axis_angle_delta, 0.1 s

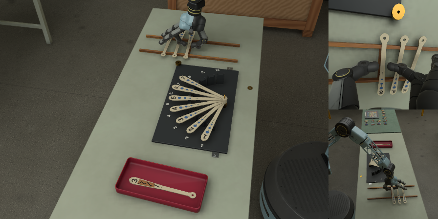R 663 -438 21, 13 -3 -99, 95 -28 13, 19, tips 0 -22 157, 30 124 157, 0 20 160, -30 125 157. Camera 855 937 1008, -3 -70 -71, -100 8 -4

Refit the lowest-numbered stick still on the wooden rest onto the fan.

position: 0.0 0.0 -0.4; rotation: -0.12 -0.14 -0.98 0.1; gripper: 2.0; thumb: 0.0 0.0 0.0; index: 0.0 0.0 0.0; middle: 0.0 0.0 0.0; ring: 0.0 -0.1 0.0
